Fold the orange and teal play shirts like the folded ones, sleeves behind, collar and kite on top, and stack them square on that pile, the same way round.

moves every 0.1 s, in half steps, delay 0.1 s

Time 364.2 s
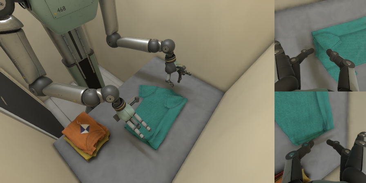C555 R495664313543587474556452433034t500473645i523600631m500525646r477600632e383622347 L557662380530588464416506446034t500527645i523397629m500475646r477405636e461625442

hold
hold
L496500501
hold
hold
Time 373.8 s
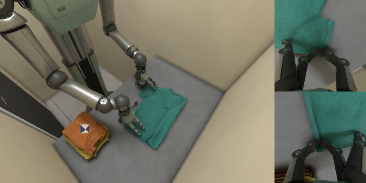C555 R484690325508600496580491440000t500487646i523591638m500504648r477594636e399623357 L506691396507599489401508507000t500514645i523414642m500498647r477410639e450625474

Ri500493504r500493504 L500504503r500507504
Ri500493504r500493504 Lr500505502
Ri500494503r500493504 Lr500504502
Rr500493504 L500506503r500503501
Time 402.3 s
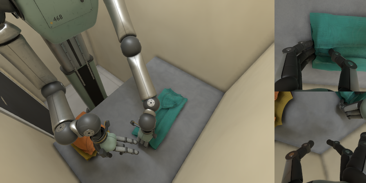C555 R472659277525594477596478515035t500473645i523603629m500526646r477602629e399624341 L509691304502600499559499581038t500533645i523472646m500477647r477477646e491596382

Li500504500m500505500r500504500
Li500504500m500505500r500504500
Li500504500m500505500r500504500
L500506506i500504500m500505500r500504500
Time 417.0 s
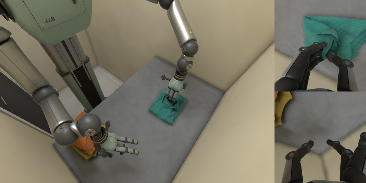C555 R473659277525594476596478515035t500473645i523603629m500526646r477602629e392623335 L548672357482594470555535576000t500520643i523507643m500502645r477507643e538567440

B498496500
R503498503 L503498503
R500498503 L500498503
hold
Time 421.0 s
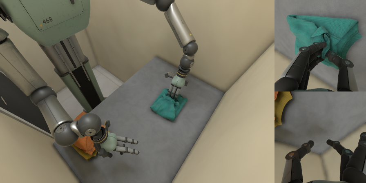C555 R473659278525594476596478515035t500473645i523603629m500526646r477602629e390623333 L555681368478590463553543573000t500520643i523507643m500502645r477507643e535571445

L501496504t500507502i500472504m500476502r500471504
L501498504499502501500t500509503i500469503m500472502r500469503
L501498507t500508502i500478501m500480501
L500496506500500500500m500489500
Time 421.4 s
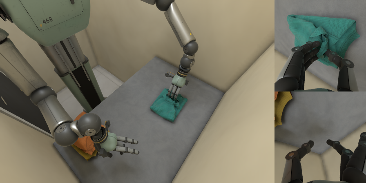C555 R473659278525594476596478515035t500473645i523603629m500526646r477602629e390623333 L556681369477590462553544573022t500524644i523485647m500484647r477484647e535571445

L501496507
L503496506
L503498506
L501498504
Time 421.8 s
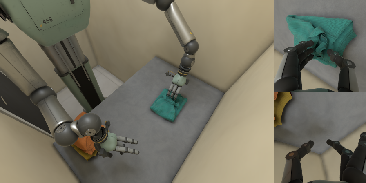C555 R473659278525594476596478515035t500473645i523603629m500526646r477602629e390623333 L557681371477590462553544573037t500528645i523474647m500473647r477473647e535570446

L500496506
L500496506
hold
hold
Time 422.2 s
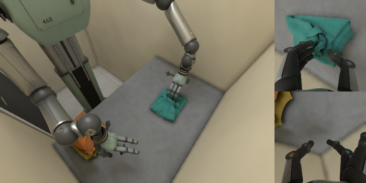C555 R473659277525594476596478515035t500473645i523603629m500526646r477602629e390623333 L558681372477590462553544573037t500528645i523473647m500473647r477473647e535570446

hold
L505496512
L513494523
L518492529
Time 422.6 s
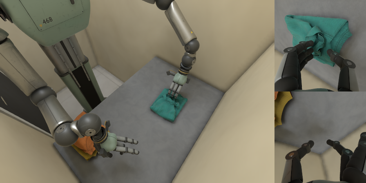C555 R473659277525594476596478515035t500473645i523603629m500526646r477602629e390623333 L559680373477590462553544573037t500528645i523473647m500473647r477473647e535570447

L518490529
L516486524
L512484516
L508482506503500497500
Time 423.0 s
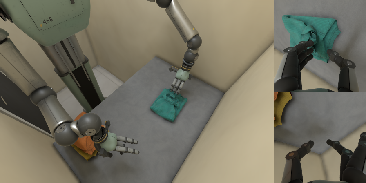C555 R473659278525594476596478515035t500473645i523603629m500526646r477602629e390623333 L563678379477590462553544573037t500528645i523473647m500473647r477473647e535568449

L504480496506498495500
L506474486506498492500
L511474482508500491500
L513472478508500491500
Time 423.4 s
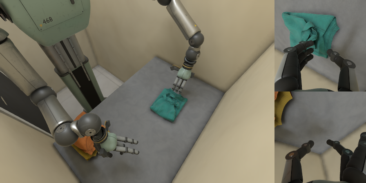C555 R473659278525594476596478515035t500473645i523603629m500526646r477602629e390623333 L565674378482592465554539575037t500528645i523473647m500473647r477473647e536566450

L514472477507498493500
L514472477506498495500
L514476480503500495500
L506484486502500496500
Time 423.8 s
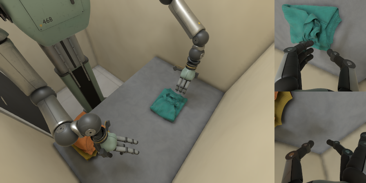C555 R473659277525594476596478515035t500473645i523603629m500526646r477602629e390623333 L569669373486594470555532577037t500528645i523473647m500473647r477473647e537563446

L499492496501500499500
hold
hold
L489500499501500499500t500502500i500498500m500498500r500499500
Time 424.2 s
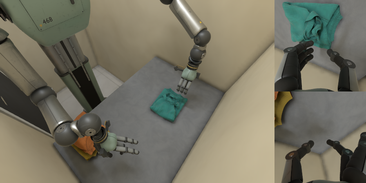C555 R473659278525594476596478515035t500473645i523603629m500526646r477602629e390623333 L570668372487595471556531577037t500528645i523473647m500473647r477473647e537562444

L480502499503500497500t500505500i500495500m500495500r500495500
L473504500506500497500t500509500i500492500m500492500r500492500e502496496
L470504500507500496500t500511500i500489500m500490500r500489500
L467504500507500496500t500512500i500488500m500488500r500488500
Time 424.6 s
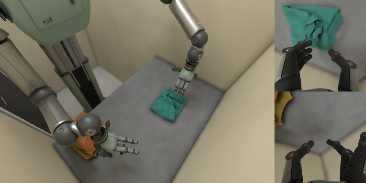C555 R473659278525594476596478515035t500473645i523603629m500526646r477602629e390623333 L566669372489596474556528578048t500534645i523468647m500468647r477468647e537562445

L466506501507500496500t500510500
L465506499507500496500t500506500
L465506499507500496500
L466506498507500496500
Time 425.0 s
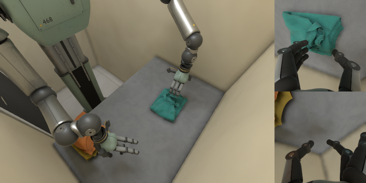C555 R473659278525594476596478515035t500473645i523603629m500526646r477602629e391623333 L559670372492597479557522579068t500543645i523458647m500458647r477458647e537562445

L466506498507500496500i500499500
L467506500506502497500
L469506501506502497500
L473504500506500497500
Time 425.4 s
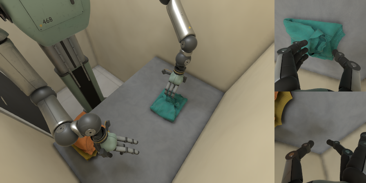C555 R473659277525594476596478515035t500473645i523603629m500526646r477602629e391623333 L553672372494598484558517580069t500544645i523457647m500458647r477458647e537563445

L476502500506500497500
hold
L494500500
hold
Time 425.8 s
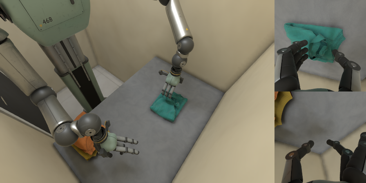C555 R473659277525594476596478515035t500473645i523603629m500526646r477602629e391623333 L549673372495599487558513580069t500544645i523457647m500458647r477457647e537564444

L497498500
L497498500t500502500i500498500m500498500r500498500
L494504500t500504500i500497500m500496500r500496500
L491510502500500497500i500497500r500497500
L490514504500498494500
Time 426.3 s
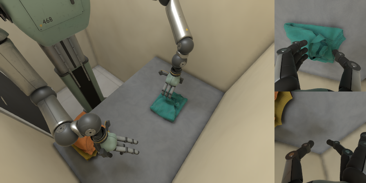C555 R473659277525594476596478515035t500473645i523603629m500526646r477602629e391623333 L549674372495599487558514580071t500545645i523456647m500456647r477456647e537564443

L490516504499498493500
L490520504500500492500
L490520504500500492500
L489520502500500494500
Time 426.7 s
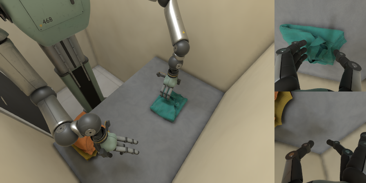C555 R473659277525594476596478515035t500473645i523603629m500526646r477602629e391623333 L548678372500599487558511581076t500547645i523454647m500454647r477455647e536566444

L490518504500498494500
L490518504500498494500
L491512502500500494500
L494506503
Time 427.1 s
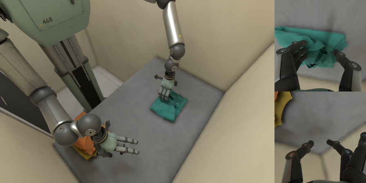C555 R473659277525594476596478515035t500473645i523603629m500526646r477602629e391623333 L546682373504599487558508581076t500548645i523454647m500454647r477455647e536568444

hold
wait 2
Lt500497500i500503500m500503500r500503500
Lt500495500i500505500m500504500r500505500
Lm500504500
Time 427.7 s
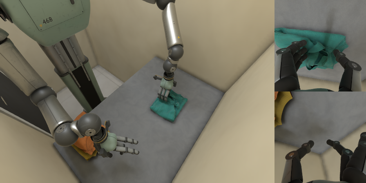C555 R473659277525594476596478515035t500473645i523603629m500526646r477602629e391623333 L545683373506599487558507581074t500547645i523455647m500455647r477456647e535569444

Lt500495500i500505500m500505500r500505500
Lt500495500i500505500m500505500r500505500
Li500505500m500505500r500505500
Lt500495500i500505500m500505500r500505500
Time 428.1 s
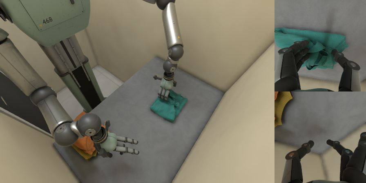C555 R473659277525594476596478515035t500473645i523603629m500526646r477602629e391623333 L546683373506599487558507581063t500541645i523461647m500460647r477461647e535569444

Lt500495500i500505500m500505500r500505500
Lt500495500i500505500m500505500r500505500
Lt500495500i500505500m500505500r500505500
Lt500495500i500505500m500505500r500505500
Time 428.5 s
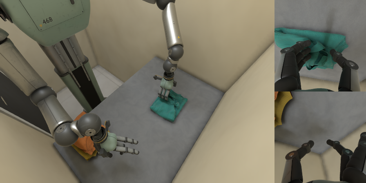C555 R473659277525594476596478515035t500473645i523603629m500526646r477602629e391623333 L546683373506599487558507581053t500536645i523467647m500466647r477467647e535569444

Lt500495500i500505500m500506500r500506500
Lt500495500i500505500m500506500r500506500
Lt500495500i500505500m500506500r500506500
Lt500495500i500505500m500506500r500506500
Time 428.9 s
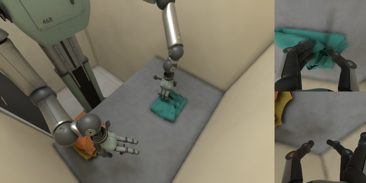C555 R473659277525594476596478515035t500473645i523603629m500526646r477602629e391623333 L546683373506599487558507581042t500531645i523472647m500472647r477473647e535569444

Lt500495500i500505500m500506500r500506500
Lt500495500i500505500m500506500r500506500
Lt500495500i500505500m500506500r500506500
Lt500495500i500505500m500506500r500506500
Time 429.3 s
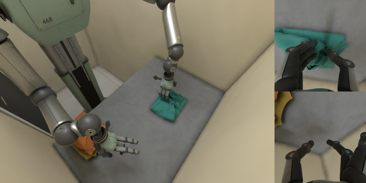C555 R473659277525594476596478515035t500473645i523603629m500526646r477602629e391623333 L546683373506599487558507581030t500526645i523478647m500479647r477480647e535569444

Lt500495500i500505500m500506500r500506500
Lt500495500i500505500m500506500r500506500
Lt500495500i500505500m500506500r500506500
Lt500495500i500505500m500506500r500506500
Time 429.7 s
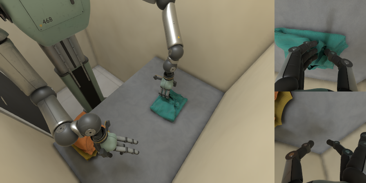C555 R473659277525594476596478515035t500473645i523603629m500526646r477602629e391623333 L546683373506599487558507581017t500521645i523484647m500486647r477487647e535569444

Lt500495500i500505500m500506500r500506500
Lt500495500i500506500m500506500r500506500
Lt500495500i500506500m500506500r500506500
Lt500495500i500506500m500507499r500507499
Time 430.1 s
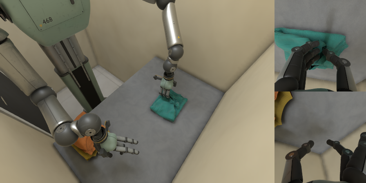C555 R473659277525594476596478515035t500473645i523603629m500526646r477602629e391623333 L546683373506599487558507581006t500515645i523490647m500492647r477493647e535569444

Lt500495500i500506500m500507499
Lt500495500i500506500
Lt500494500i500506500r500502500
Lt500494499
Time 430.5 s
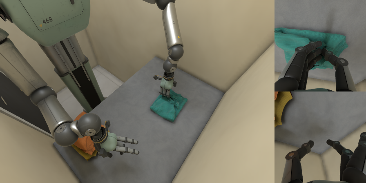C555 R473659277525594476596478515035t500473645i523603629m500526646r477602629e391623333 L546683373506599487558507581000t500511646i523496647m500497647r477499646e535569444

Lt500493499
Lt500493499
Lt500493499
Lt500495498i500502499r500501499
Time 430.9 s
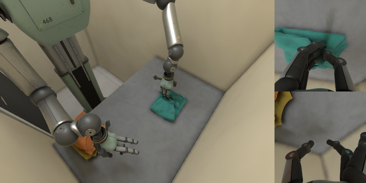C555 R473659277525594476596478515035t500473645i523603629m500526646r477602629e391623333 L546683373506599487558507581000t500508646i523500647m500495648r477500647e535569444

Lt500491496i500504498m500509497r500503499
Lt500488493i500505497m500511495r500505497
Lt500487494i500505498m500512495r500505498
Lt500488494
hold
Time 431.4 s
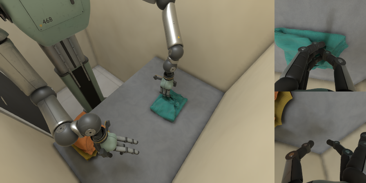C555 R473659277525594476596478515035t500473645i523603629m500526646r477602629e391623333 L546683373506599487558507581000t500506645i523504645m500494649r477504644e535569444

hold
hold
hold
hold
hold
hold
L499498501
hold
hold
hold
hold
hold
hold
L499498501
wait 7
L500498500
hold
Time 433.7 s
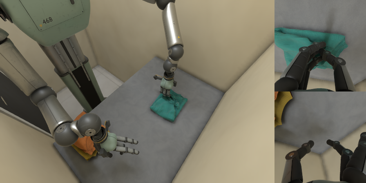C555 R473659277525594476596478515035t500473645i523603629m500526646r477602629e391623333 L546683373506599487558507581000t500506645i523506644m500494649r477506644e535569444

L497498500
hold
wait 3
L500504506499500499500
L501508510
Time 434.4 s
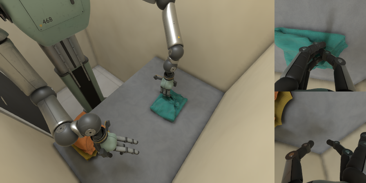C555 R473659277525594476596478515035t500473645i523603629m500526646r477602629e391623333 L546683373506599487558507581000t500506645i523506644m500494649r477506644e535569444

L501508513
L501504513
L502502514
L503498516
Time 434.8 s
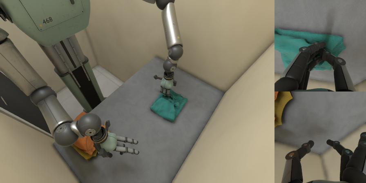C555 R473659277525594476596478515035t500473645i523603629m500526646r477602629e391623333 L547685376506599487558507581000t500506645i523506644m500494649r477506644e535570446

L505498520e502492509
L503498521
L505498520
L503500521
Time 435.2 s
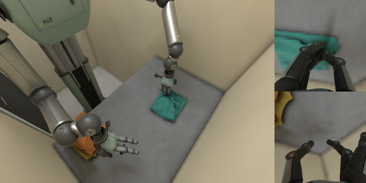C555 R473659277525594476596478515035t500473645i523603629m500526646r477602629e391623333 L548686380506599487558507581000t500505645i523506644m500493649r477506644e535568449

L503498521
L503498519
L505498517
L503498516
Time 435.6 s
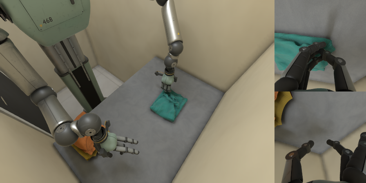C555 R473659278525594476596478515035t500473645i523603629m500526646r477602629e391623333 L549686384506599487558507581000t500505645i523506644m500493649r477506644e535567452

L501498510t500501500i500490503m500503498r500490503
Lm500502498
Li500492502m500502498r500492502
hold
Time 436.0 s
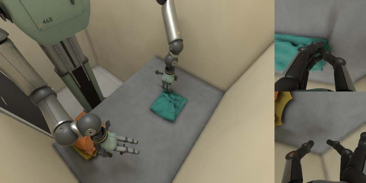C555 R473659278525594476596478515035t500473645i523603629m500526646r477602629e391623333 L550686386506599487558507581000t500507645i523500646m500493649r477500646e535567454

Lt500498499
Lm500503498
L499490499i500500499
L500476497t500497498m500504498
L503466495r500501500
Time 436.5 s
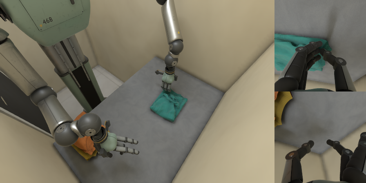C555 R473659277525594476596478515035t500473645i523603629m500526646r477602629e391623333 L550685386506599487558507581000t500507645i523497647m500493648r477496647e535567454

L505464490i500501500
L505466488501502501500t500497498r500501499
L508470482501502504500t500497499
L510476475
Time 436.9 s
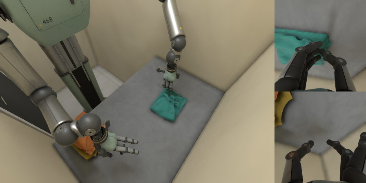C555 R473659278525594476596478515035t500473645i523603629m500526646r477602629e391623333 L552678385506599487559507581000t500507644i523497646m500492648r477497646e536564454

L510480467501500504500
L506484462501500504500
L507486456501500504500
L507488456500500503500
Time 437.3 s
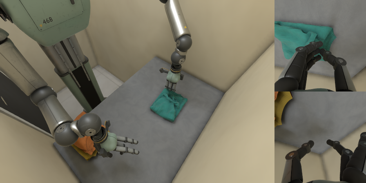C555 R473659277525594476596478515035t500473645i523603629m500526646r477602629e391623333 L554674378502599488559509581000t500507645i523498646m500492648r477498646e537563448

L507492459500500503500e503498452
L505496469500500503500
L501496483
hold
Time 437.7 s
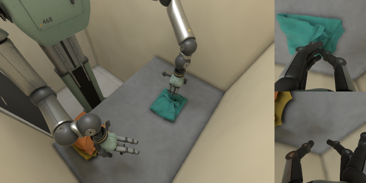C555 R473659277525594476596478515035t500473645i523603629m500526646r477602629e390623333 L556673369499599488558510580000t500507645i523498646m500492648r477498646e537563440

hold
hold
hold
hold
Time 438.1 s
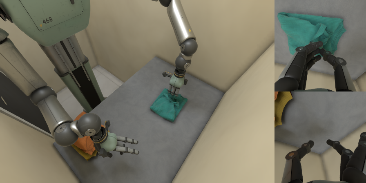C555 R473659277525594476596478515035t500473645i523603629m500526646r477602629e390623333 L556673369499599487558510580000t500507645i523498646m500492648r477498646e537563439

hold
Lt500498499
Lm500503499
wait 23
L497498500501500499500
L497498500504500499500t500504500i500494501m500498500r500494502
L497498500506500497500t500518501i500480502m500485500r500480502
L497500497504500496500t500528500i500472501m500473499r500475501
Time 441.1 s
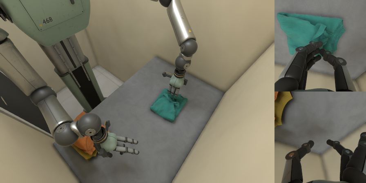C555 R473659278525594476596478515035t500473645i523603629m500526646r477602629e390623333 L556673369500599489558509581000t500507645i523497646m500492648r477497646e537563438

L496500498507500496500t500528500m500476499r500473500
L496500498507500496500i500482499m500482499
L496500498507500496500m500492499
L497500500507500496500
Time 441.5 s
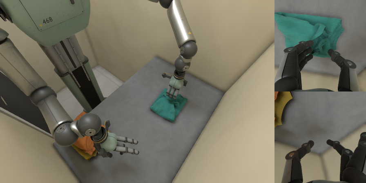C555 R473659277525594476596478515035t500473645i523603629m500526646r477602629e390623333 L556673368503600494559504581049t500534645i523470647m500467647r477469647e537563435

L497498500507500496500t500501500
L497500500507500496500
L496500498507500496500
L496500498507500496500m500501500
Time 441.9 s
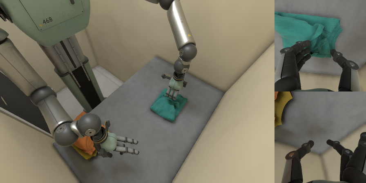C555 R473659277525594476596478515035t500473645i523603629m500526646r477602629e390623333 L556674368505600499559498581056t500538645i523465647m500464647r477465647e537564431

L497498500507500496500
L497498500507500496500
L497500500504500496500
L497500500503500497500
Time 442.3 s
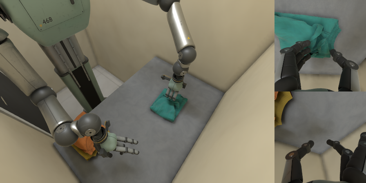C555 R473659277525594476596478515035t500473645i523603629m500526646r477602629e390623333 L556674368508600504559492581055t500538645i523465647m500464647r477465647e536564427

hold
L497498500501500499500
hold
hold
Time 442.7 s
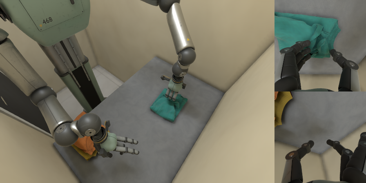C555 R473659277525594476596478515035t500473645i523603629m500526646r477602629e390623333 L555674368509599506559490580055t500538645i523465647m500465647r477465647e536564426

L500504503
L500510503
L500516503
L501518501
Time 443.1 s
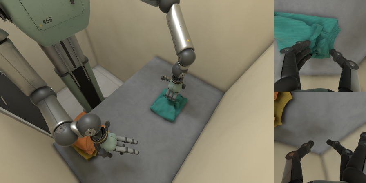C555 R473659277525594476596478515035t500473645i523603629m500526646r477602629e390623333 L556676368509599506558490580055t500538645i523465647m500465647r477465647e536565425

L501518501
L500520503
L500520503
L501518501
